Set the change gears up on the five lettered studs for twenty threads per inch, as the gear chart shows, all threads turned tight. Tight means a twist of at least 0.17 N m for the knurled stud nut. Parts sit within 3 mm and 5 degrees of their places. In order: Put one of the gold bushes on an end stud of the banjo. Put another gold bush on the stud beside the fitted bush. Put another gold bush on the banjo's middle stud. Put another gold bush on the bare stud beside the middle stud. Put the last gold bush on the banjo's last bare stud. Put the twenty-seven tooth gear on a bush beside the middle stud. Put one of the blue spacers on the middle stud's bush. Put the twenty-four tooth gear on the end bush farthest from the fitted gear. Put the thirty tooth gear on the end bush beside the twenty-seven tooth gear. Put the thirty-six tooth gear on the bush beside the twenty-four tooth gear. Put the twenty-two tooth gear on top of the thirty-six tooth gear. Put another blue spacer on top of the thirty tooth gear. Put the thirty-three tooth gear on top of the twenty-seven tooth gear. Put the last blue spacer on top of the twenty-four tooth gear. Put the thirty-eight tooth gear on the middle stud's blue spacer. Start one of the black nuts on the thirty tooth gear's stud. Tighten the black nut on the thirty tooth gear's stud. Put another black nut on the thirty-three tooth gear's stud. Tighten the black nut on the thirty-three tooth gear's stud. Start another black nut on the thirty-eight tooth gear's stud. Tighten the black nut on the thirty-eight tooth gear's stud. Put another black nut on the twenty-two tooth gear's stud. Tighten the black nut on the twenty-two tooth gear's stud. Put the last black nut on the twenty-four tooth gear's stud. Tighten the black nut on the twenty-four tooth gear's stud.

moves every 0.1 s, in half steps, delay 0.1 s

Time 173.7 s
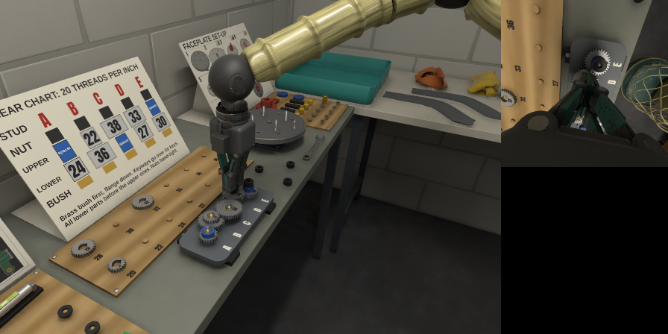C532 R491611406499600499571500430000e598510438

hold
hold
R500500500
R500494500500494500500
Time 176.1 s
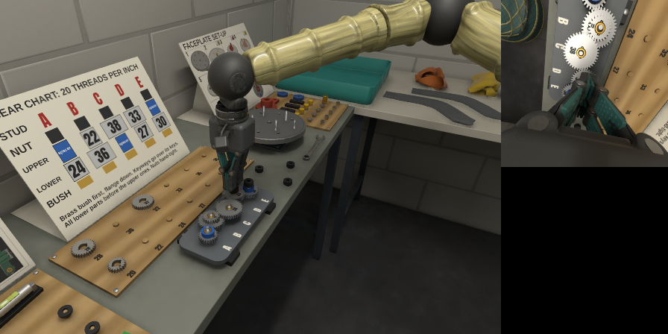C532 R490609406500600499409500541000e602531447

R500500500500398500500e506518506
R500500500500398500500
R502504500500404500500e502516504
R500506498500436500500
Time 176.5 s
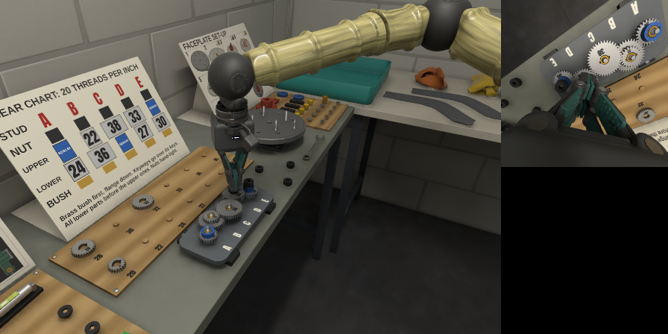C532 R490610406500600500406500465000e602534448

R500512498500482500500
R498510498500536500500e498502500
R498508500500580500500e498494498
R498508500500600500500e500492498
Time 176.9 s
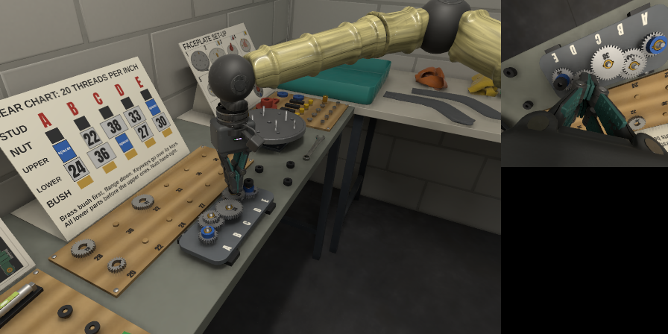C532 R491610406500600499406499467000e602536448

R498508500500604500500e500492498
R498508500500604500500e496488496
R498508500500604500500e498486496
R498508500500604500500e496488496
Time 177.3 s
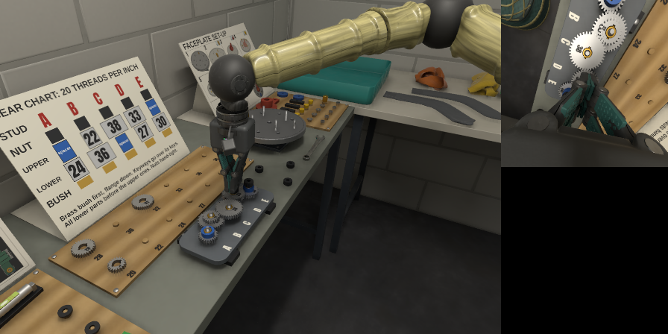C532 R491611406499600499414500551000e602532447

R498508500500604500500e496488496
R498508500500604500500e498486496
R498508500500604500500e498486496
R498508500500606500500e498486496
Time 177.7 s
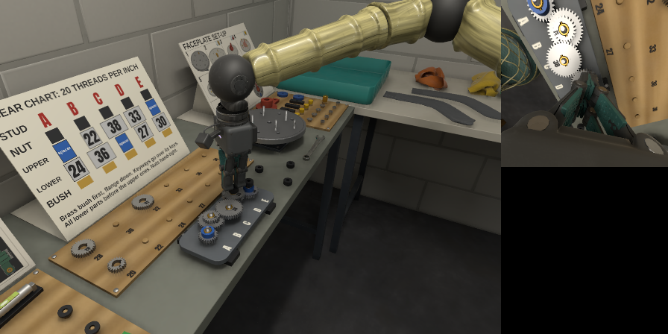C532 R491611406499600499475500597000e601528446

R498508500500606500500e496484494
R498508500500604500500e496484494
R498508500500602500500e496484494
R498508500500604500500e492482492
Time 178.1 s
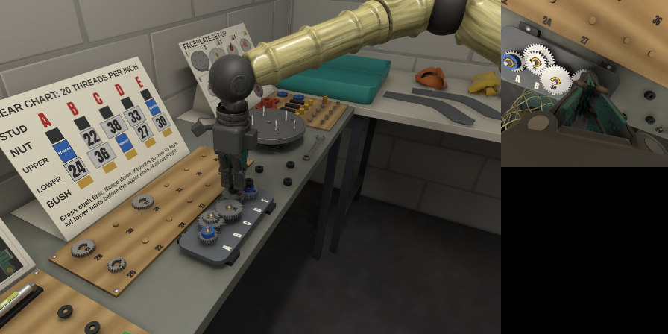C532 R491611406499600499543501590000e601525445

R498508500500604500500e496480492
R498508500500604500500e494482492
R498508500500604500500e494480492
R498508500500604500500e494478490
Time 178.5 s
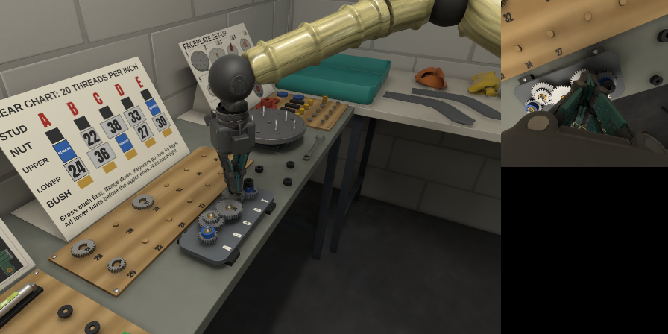C532 R491611406500600499597501524000e600519443

R500508500500604500500e494478490
R500508500500604500500e494478490
R500508500500606500500e493476488
R500508500500602500500e493476486
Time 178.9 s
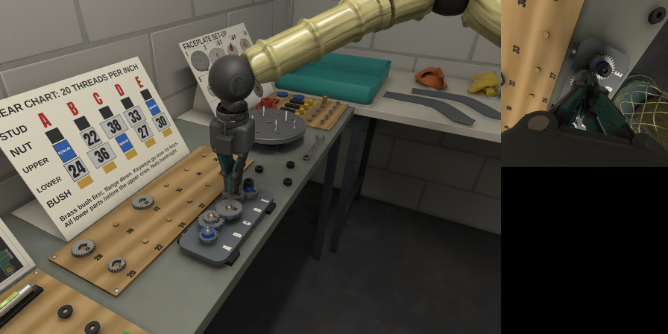C532 R491611406499600499590500457000e599515441

R498502500500568500500e496482490
R498494500
R500492500500472500500
R500494498500426500500e506518510
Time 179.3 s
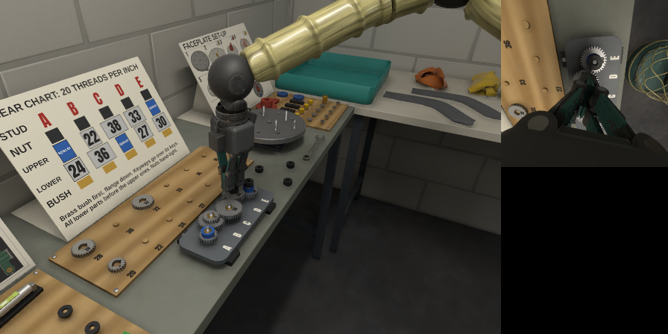C532 R490610406500600499574500433000e599511439

R500498498500404500500e505530516
R500502502500398500500e505530514
R500500500500398500500e505526512
R500500498500398500500
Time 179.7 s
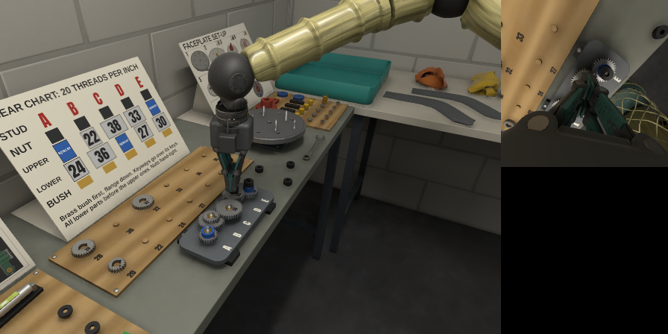C532 R490610406500600499600500493000e600516442

R500500498500398500500e504524510
R500500500500398500500
R500502502500398500500e502524508
R500498500500398500500e502524508
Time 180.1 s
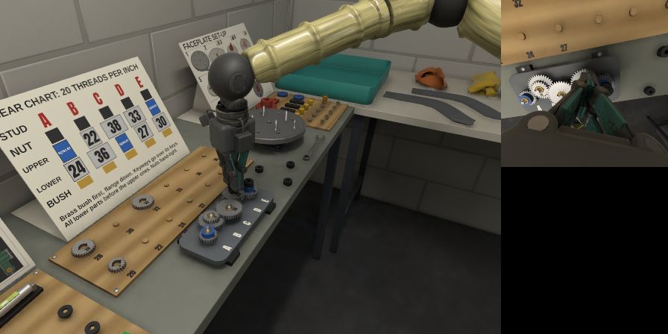C532 R490610406500600499568501573000e601523444

R500500498500398500500e504522508
R500500500500398500500e502518506
R500500498500398500500e502520506
R500500498500398500500
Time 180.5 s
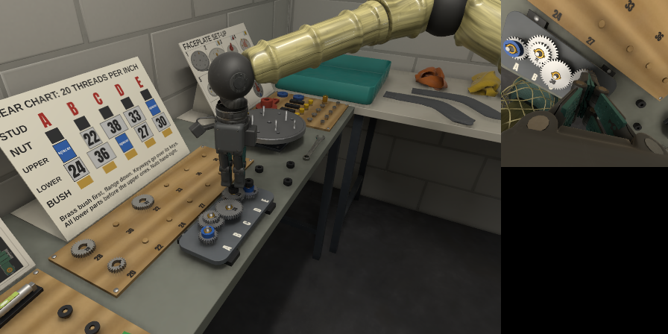C532 R490610406500600499497501600000e601527446

R500500500500398500500e502520506
R498498500500398500500
R500502500500398500500e504518506
R500500498500398502500
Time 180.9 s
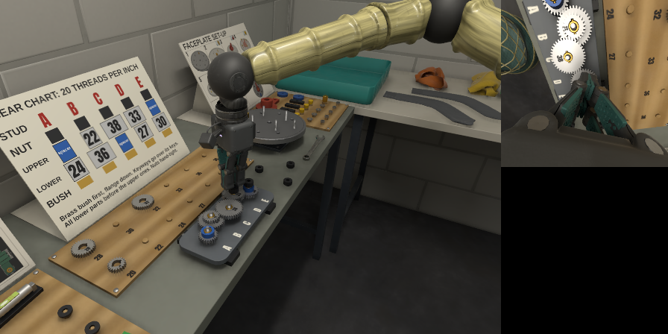C532 R490610406500600499434500575000e601530447

R500500500500398500500e502516504
R500500500500400500500e502518504
R500502498500398500500e502518504
R500500500500398500500
